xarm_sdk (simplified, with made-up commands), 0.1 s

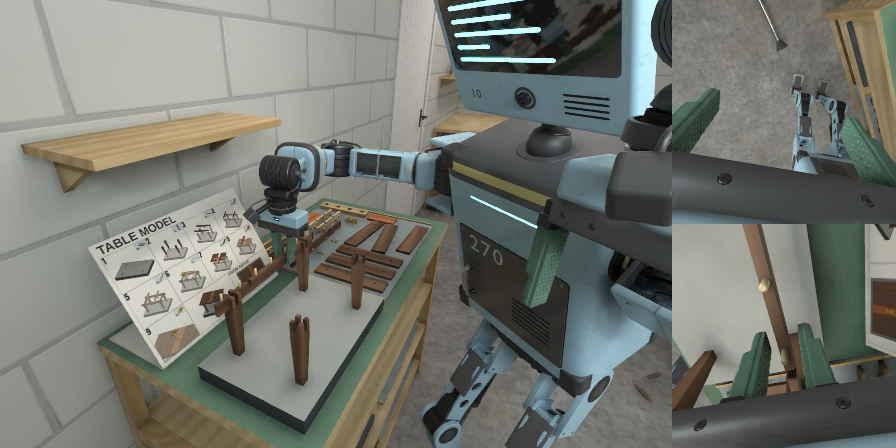R 479 -300 188, 0 0 -100, 63 -78 0, 26. L 400 318 440, 0 0 -100, 0 -100 0, 110. Base. Camera 662 416 621, -37 -83 -43, -92 40 1
right.set_servo_cartesian([478.7, -300.1, 188.0, 179.9, -0.2, 38.9])
right.set_gripper_position(202)
left.set_servo_cartesian([400.1, 318.2, 439.8, 179.8, 0.1, 0.2])
left.set_gripper_position(850)
base.move(0.0, 0.0, 0.0)

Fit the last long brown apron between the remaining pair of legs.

right.set_servo_cartesian([477.7, -301.2, 214.0, 179.9, -0.2, 38.9])
left.set_servo_cartesian([400.3, 318.1, 439.7, 179.8, 0.1, 0.2])
